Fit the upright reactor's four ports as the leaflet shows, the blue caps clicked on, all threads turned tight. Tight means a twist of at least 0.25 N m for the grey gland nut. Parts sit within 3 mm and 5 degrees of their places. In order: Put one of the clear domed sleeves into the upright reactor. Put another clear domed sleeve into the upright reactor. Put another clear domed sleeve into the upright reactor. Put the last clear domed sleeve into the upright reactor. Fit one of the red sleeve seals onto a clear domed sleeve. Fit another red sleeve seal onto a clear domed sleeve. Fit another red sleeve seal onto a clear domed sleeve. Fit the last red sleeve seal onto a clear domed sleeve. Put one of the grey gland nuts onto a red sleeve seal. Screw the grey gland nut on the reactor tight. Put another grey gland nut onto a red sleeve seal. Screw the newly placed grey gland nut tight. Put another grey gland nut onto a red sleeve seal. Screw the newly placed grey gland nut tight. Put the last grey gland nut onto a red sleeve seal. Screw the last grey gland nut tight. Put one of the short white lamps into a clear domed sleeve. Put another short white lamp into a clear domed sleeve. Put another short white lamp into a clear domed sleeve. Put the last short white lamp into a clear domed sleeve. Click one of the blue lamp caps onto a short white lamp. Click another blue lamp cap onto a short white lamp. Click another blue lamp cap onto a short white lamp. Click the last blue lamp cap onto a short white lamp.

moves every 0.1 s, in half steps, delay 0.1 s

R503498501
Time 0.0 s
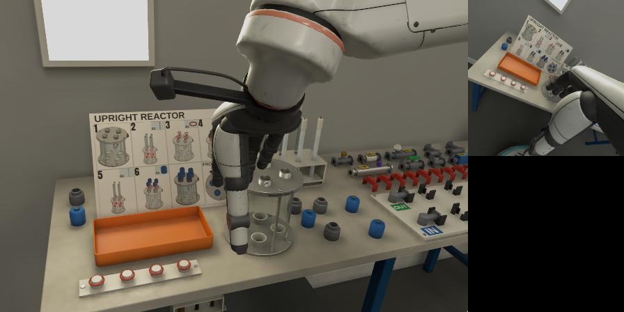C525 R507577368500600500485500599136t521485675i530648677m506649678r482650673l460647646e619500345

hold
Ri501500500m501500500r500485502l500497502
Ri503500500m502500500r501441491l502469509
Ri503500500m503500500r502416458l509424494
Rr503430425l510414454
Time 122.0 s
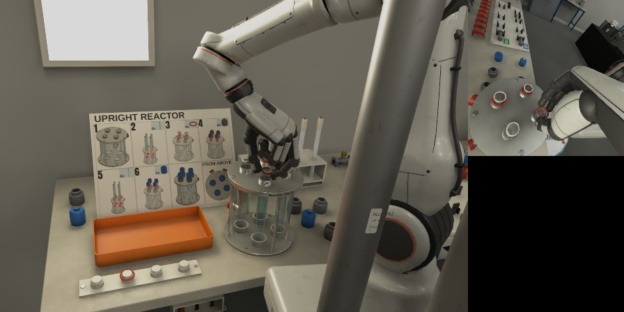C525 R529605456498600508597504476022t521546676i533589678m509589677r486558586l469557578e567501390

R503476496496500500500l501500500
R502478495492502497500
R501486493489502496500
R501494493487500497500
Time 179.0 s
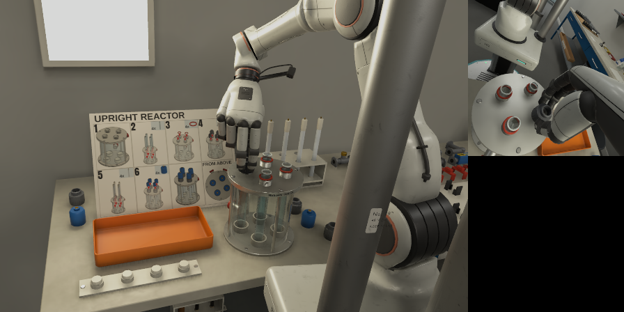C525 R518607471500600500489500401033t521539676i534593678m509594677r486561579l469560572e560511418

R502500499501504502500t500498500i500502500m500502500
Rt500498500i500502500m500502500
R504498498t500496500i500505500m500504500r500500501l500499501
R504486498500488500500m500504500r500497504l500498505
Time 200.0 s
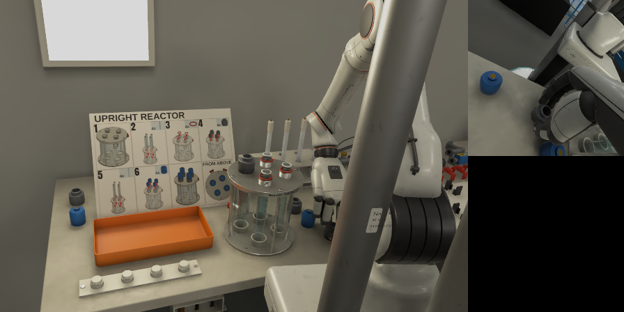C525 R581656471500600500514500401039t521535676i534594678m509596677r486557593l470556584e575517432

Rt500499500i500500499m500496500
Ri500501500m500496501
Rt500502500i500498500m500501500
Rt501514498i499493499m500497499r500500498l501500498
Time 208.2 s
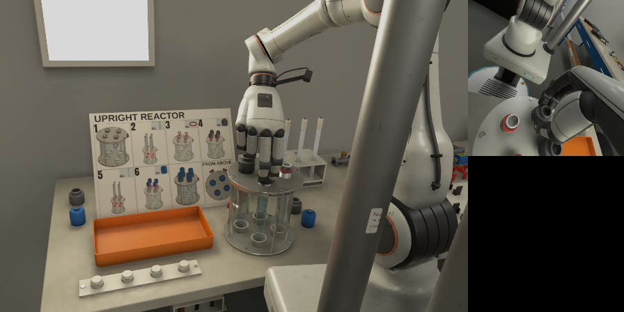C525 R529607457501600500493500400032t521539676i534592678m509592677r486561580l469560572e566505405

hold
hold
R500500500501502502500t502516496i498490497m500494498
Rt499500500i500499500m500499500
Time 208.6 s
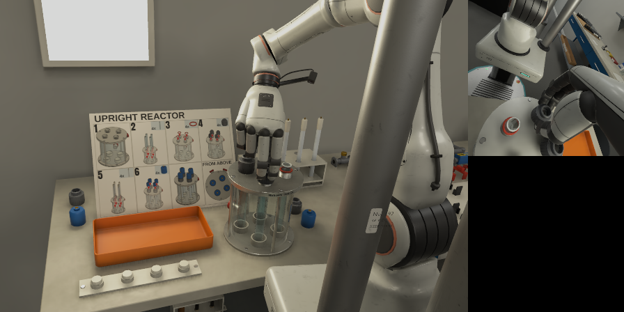C525 R529607457500600499490499401032t522539676i534592678m509592677r486561580l469560572e567504404

R502500499503502501500t500499500i500501500m500501500
R502500499503504501500t500499500i500501500m500502500
Rt500499500i500502500m500502500
R503498501t500498500i500502500m500502500
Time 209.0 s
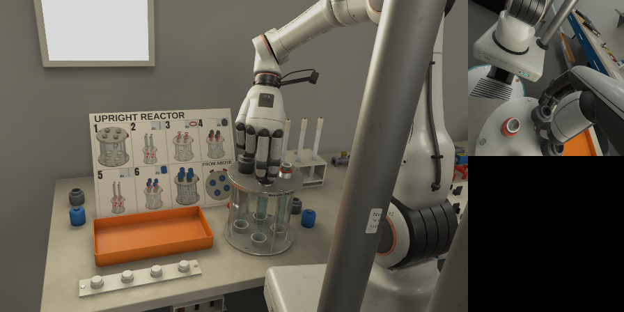C525 R529607457500600500487500401037t521536676i534594679m509594678r486561580l469560572e568504404

R504486500500486500500t500495500i499507500m500506500r500500504l501498504
R504476500500466500500t500496500i499507499r500498505l500498504
R502482499500436500500t500498500i499504499m500504500r500497510l501497508
R502494499500408500500l500499505
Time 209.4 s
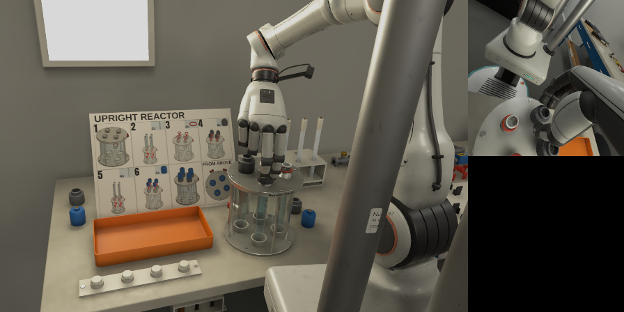C525 R530604458499600500505500400047t521532676i533601678m509600678r486559584l469558576e567504404

R499500498499396498500i500499500r500500505l500500504
R499498498501396497500r500500503l500500502
R499498498501394497500r500500503l501500502
R501498497501394497500l501500502
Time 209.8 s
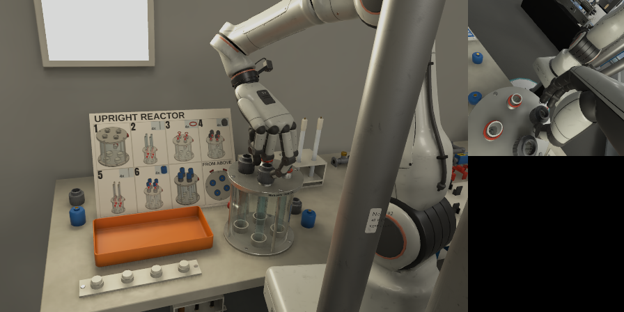C525 R530604458499600500574501433047t521532676i533600678m509600678r486558591l469557581e563504401

R502498499501396497500r500500502l501500502
R502498499501396497500
R501498497501396497500l500499501
R501496497500396500500
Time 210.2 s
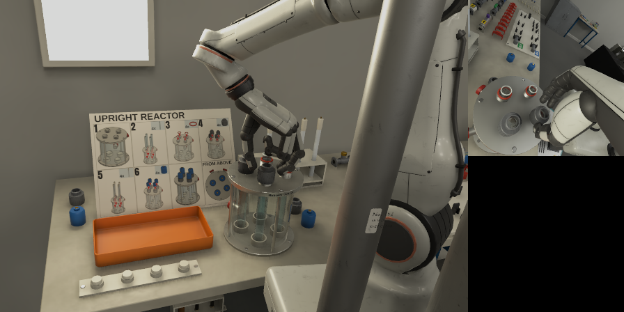C525 R530604457500600500600500507047t521532676i533600678m509600678r486558594l470556584e568501389

R504496498500398500500l501499501
R504498498502398499500
R501498497503396501500
R501500497501400502500
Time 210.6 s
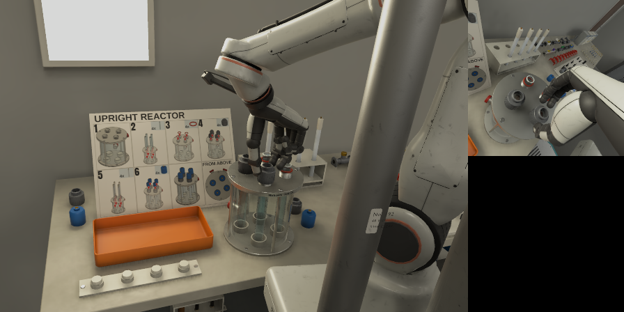C525 R530604457501600499557500582047t521532676i533600678m509600678r486557594l470555585e591502370

R504510498501424502500
R504518500504450503500t500502500i500498500m500498500
R502514499t500504500i500496500m500495500
hold
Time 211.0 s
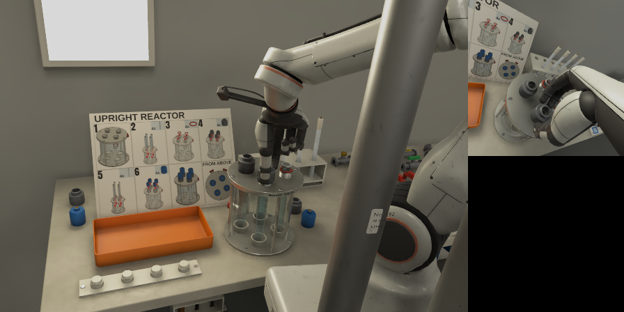C525 R530607457500600500521500598043t521534676i533598678m509598678r486557594l470555585e600505360

Rt500504500i500496500m500495500
R501500502500504500500t500503500i500496500m500495500
R501500502500510500500t500503500i500501500m500495500
R502500499500522500500t500503499i500499499m500498499
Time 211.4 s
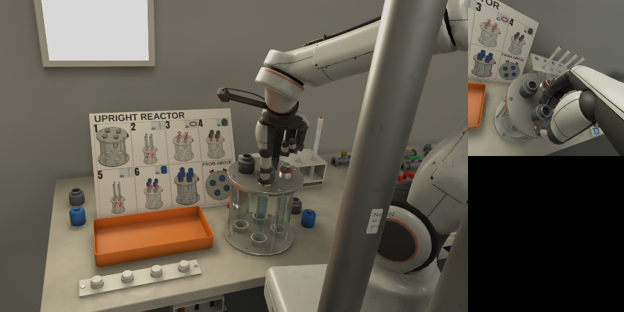C525 R530607457500600500524500597036t521537676i534595678m509593678r486557594l470555585e600505361

R502500499500552500500t502515496i499493498m500494497r500500496l500501497
R498500501500580500500t503526493i499487497m499488495l501500496
R496500502497594499500t504529492i498486497m499486495r500500496l501501496
R497500504497596499500i498486497r500500496l501501496
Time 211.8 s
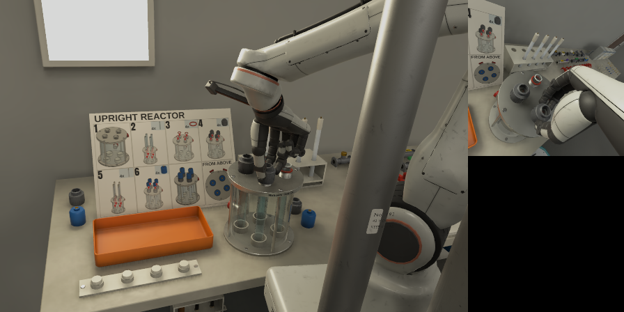C525 R530607457499600500570500571033t520539676i534594677m508592677r486557590l470556581e587501373

R499500503499596498500t505529491m500486495r500500496
R499500503499598498500r500501496l500501497
R500502504498596501500r500501496l500501497
R501502506498596501500
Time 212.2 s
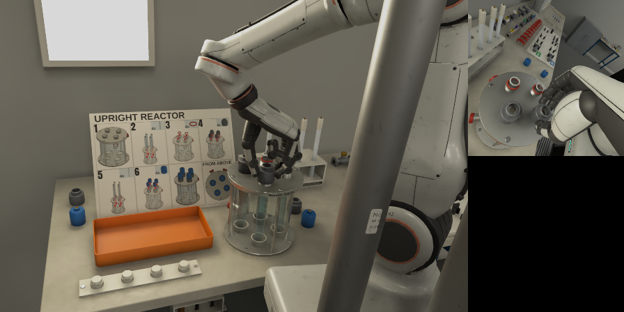C525 R530607457500600501599500514032t520539676i533594678m509592678r486558586l470557577e572500385

R503502505498596501500r500501496l500501497
R503502505498598501500
R504502504498596501500i498486496r499501497l500501497
R504502504499594503500
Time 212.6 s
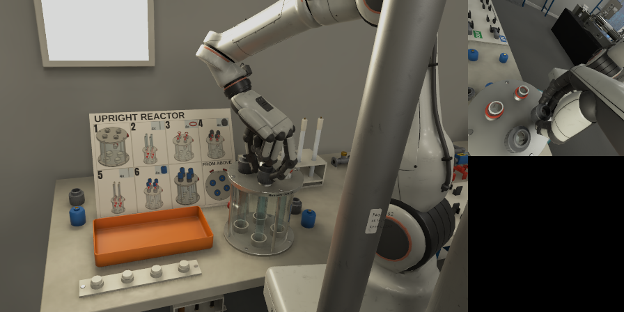C525 R529607457501600500577500437032t520539676i533594678m509592678r486559581l469559573e561504400

R504502504499596503500t506529491r499502498
R506502504499596503500
R506502504501598502500
R508502503501588502500
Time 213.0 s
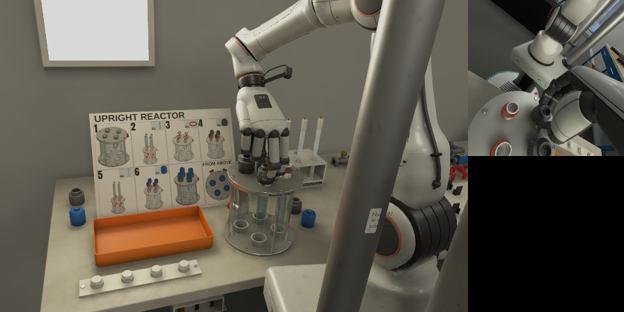C525 R529607457501600500524499403032t520539676i533594678m509592677r485560580l469559572e563505405

R508502503502556504500
hold
hold
R505502502501500502500
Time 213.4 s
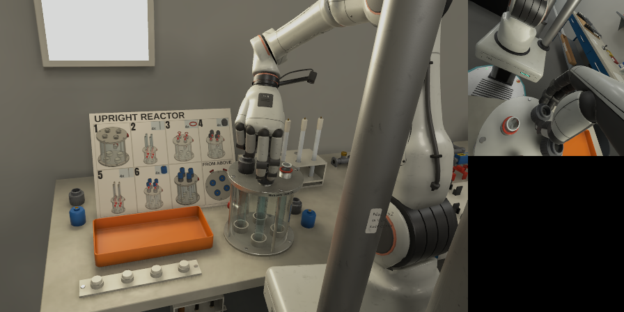C525 R529607458500600500490500400032t520539676i533594678m509592678r485560580l469559572e567504404

Rt505522494i499489497m500490496
Rt502508498i500496499m500496499
R507502501503502501500t500499500i500501500m500501500
Rt500499500m500501500
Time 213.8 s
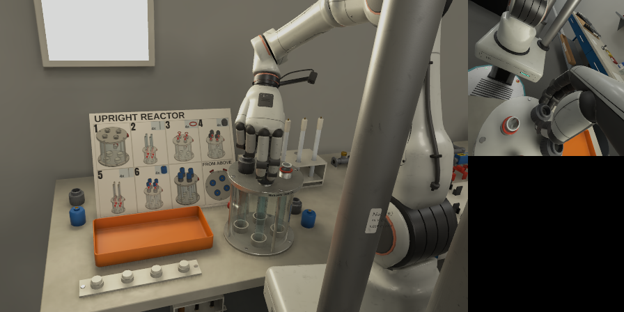C525 R529607458500600499489499401034t520539676i534595678m509593678r485560580l469559572e567504405

R505502502500502500500t500498500i500502500m500501500
R504500500500504500500t501498500i500502500m500501500
R504498500500500500500t501496500i500504500m500503500
R504486498501486502500t500497500m500503499
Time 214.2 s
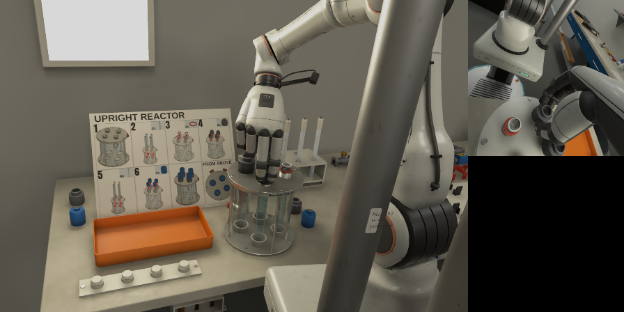C525 R530607458500600500488500401041t520535676i534598678m509596678r485560580l469559572e567504404

R502478499501466502500i500501500m500503499
R501482497500436500500t500499500r501499502l499499502
R499494498499410498500t501499500r501498506l500496504
R499500498501400497500i500501500r501498505l500497507
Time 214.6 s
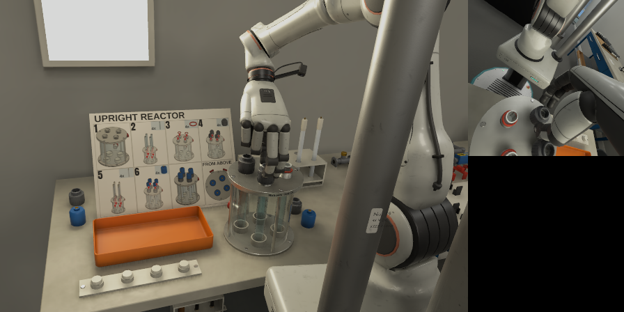C525 R530604457499600500533500406045t520533676i534599678m509599677r486559582l468558574e564505404

R499500498501398497500i500501500r500498509l501499504
R501498497501396497500t501500501m500501501l501500503
R502498499501398497500r499499506l501500502
R502498499501398497500l501500502
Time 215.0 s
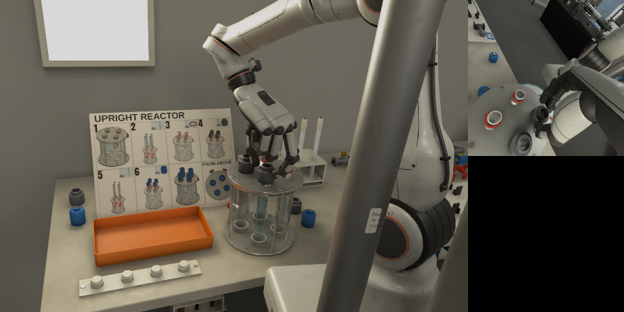C525 R530604457499600500585501448046t521533676i534600678m509600678r486557591l469556579e563504399

R501498497499398498500r500500503l501500502
R501498497500396500500l501500502
R502498499502396499500l500500502
R502498499502398499500l500500503
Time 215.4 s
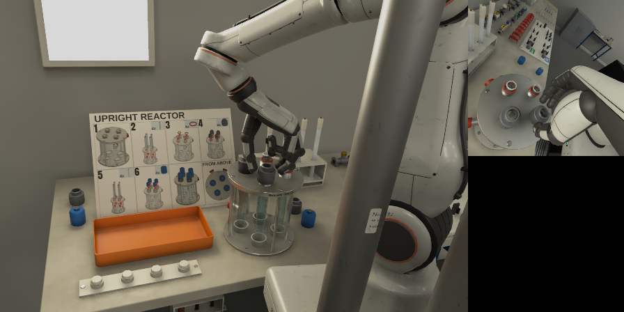C525 R530604457499600499597501524046t521533677i534600678m509600678r486557594l470556582e571501386

R502498499502398499500
R504498498501398502500
R503500496501400502500
R503510496503424501500
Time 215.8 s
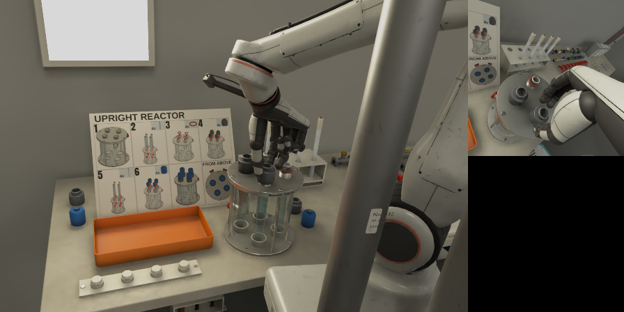C525 R530604457500600499552501585046t521533677i534600678m509600678r486557594l470556584e590501371

R502520499504452503500t500504500i500498500m500497500
R500516500501478502500t500506500i500496500m500495500
R502504499501496502500t500506500i500496500m500495500
Rt500505500i500496500m500494500
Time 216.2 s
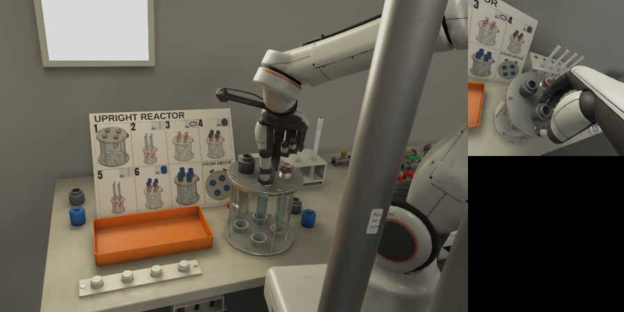C525 R530607457500600499524500597038t521537677i534597678m509596678r486557594l470556584e600505361

R500500500501506502500t500500499i500496500m500494499
R500500500500512500500t500502499i500501500m500499499
R500500500500522500500t501514497i499496499m500495498r500500498l501500499
R500500500500556500500t503526493i499491497m500490496r500500496l501500496
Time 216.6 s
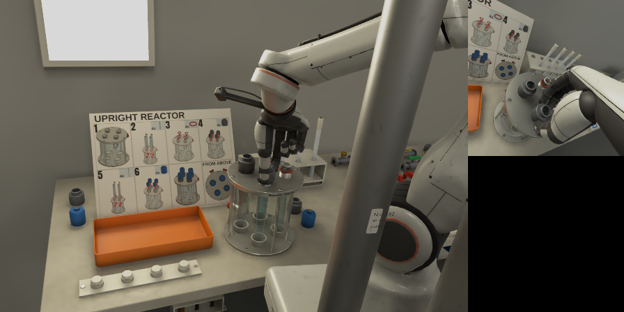C525 R530607457500600500533500594036t520538677i534596678m509595678r486557594l470556584e598504363

R501500502500590500500t504533490i498485496m500485494r500500496
R500500504499606498500t504531490r500500496l501501496
R500500504497608499500r500500496l501501496
R500500504497610499500t505531490r500500496
